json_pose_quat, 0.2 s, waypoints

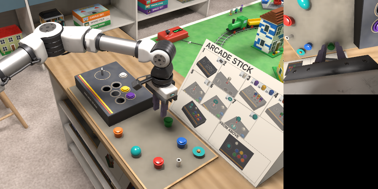R 787 -216 98, 0 0 -100, 14 99 0, 30. Camera 252 -716 773, 51 57 -64, 74 -67 0
{"arm": {"position": [0.787, -0.216, 0.098], "rotation": [0.001, -0.068, -0.998, 0.000], "gripper": 0.030}}

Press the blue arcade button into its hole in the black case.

{"arm": {"position": [0.785, -0.270, 0.083], "rotation": [0.000, -0.069, -0.998, 0.001]}}
